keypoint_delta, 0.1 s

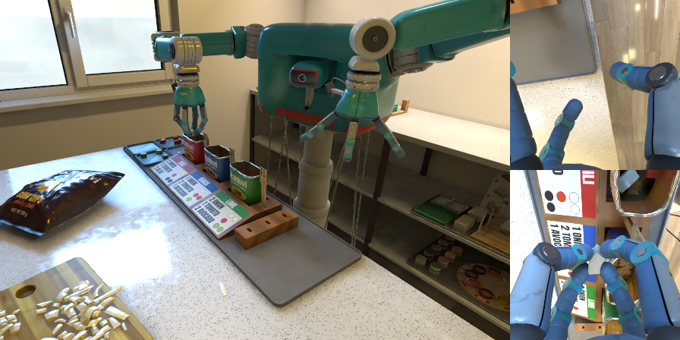R -176 290 879, 0 100 -1, 99 0 -16, 12, tips 0 -12 122, 15 0 123, 0 14 123, -15 0 124. L 195 240 612, -4 100 1, 33 0 94, 40, tips 0 26 123, 95 0 110, 0 -26 123, -96 0 109. Base. Camera 449, 1 42 91, 100 -2 0

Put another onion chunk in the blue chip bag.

R546504479513501496489501500t500502499i493500497m500493497r508500497 L500500500502500505499501497t500500500i502500498m500500500r500500501 B500500500
